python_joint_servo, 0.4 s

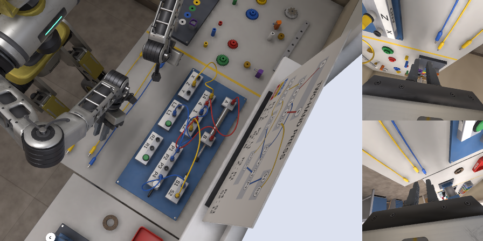R joints 105 17 -117 115 96 -100 16, 337 -157 103, 1 -59 -80, 97 -18 14, 19. L joints 103 33 -118 115 85 -101 -10, 379 232 102, 1 58 -82, -100 0 -2, 19. Torso joints 339. Base. Camera 649 -335 1163, -10 32 -94, 86 50 8
right.servo_j([1.828, 0.298, -2.049, 2.007, 1.671, -1.744, 0.284])
right.gripper.move(0.019)
left.servo_j([1.804, 0.574, -2.051, 2.002, 1.479, -1.771, -0.175])
left.gripper.move(0.019)
torso.move(0.339)
base.move(0.000, 0.000, 0.000)

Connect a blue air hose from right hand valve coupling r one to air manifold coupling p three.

right.servo_j([1.763, 0.307, -2.233, 1.976, 1.552, -1.785, 0.068])
left.servo_j([1.718, 0.305, -2.194, 1.942, 1.507, -1.831, 0.018])
torso.move(0.337)
